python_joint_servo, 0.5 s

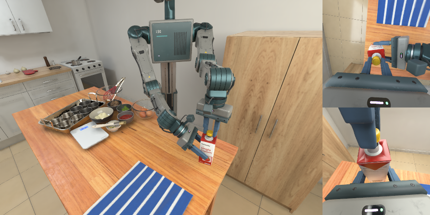R joints 42 -12 52 39 -62 -63, 800 45 1029, 42 72 -56, 87 -50 0, 55. L joints 69 -15 30 -5 -99 151, 803 50 1134, 0 0 -100, -67 -75 0, 26. Torso joints 928. Camera 1231 -158 1504, -87 5 -50, 8 100 -4
right.servo_j([0.725, -0.212, 0.914, 0.675, -1.090, -1.107])
right.gripper.move(0.055)
left.servo_j([1.209, -0.262, 0.517, -0.093, -1.731, 2.643])
left.gripper.move(0.026)
torso.move(0.928)

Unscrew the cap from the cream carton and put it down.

right.servo_j([0.666, -0.131, 1.054, 0.761, -1.248, -1.146])
right.gripper.move(0.052)
left.servo_j([1.149, -0.200, 0.648, -0.109, -1.899, 2.480])
left.gripper.move(0.000)
